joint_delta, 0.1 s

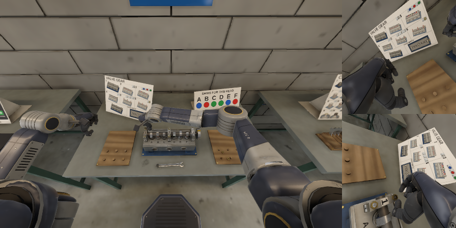R joints -2 72 -95 66 55 -46 33, 520 156 149, 0 -1 -100, 69 72 -1, 10, tips 16 29 107, 18 65 108, 6 43 74, -10 40 66, -22 39 60. L joints 93 63 -82 106 60 -68 10, 448 401 242, 0 0 -100, -100 -1 0, 20, tips 17 -22 106, 17 -72 108, 6 -43 74, -10 -40 66, -22 -39 60. Torso joints 684. Base. Head 0 49. Camera 113 0 743, 66 0 -75, 0 -100 0

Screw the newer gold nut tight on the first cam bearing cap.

R495502487539468487558499t502500500i500499500m500500500l500500499 L503501502500504500496501t500500500i500499500m500500500r500500500l500500500 T499 B500500499
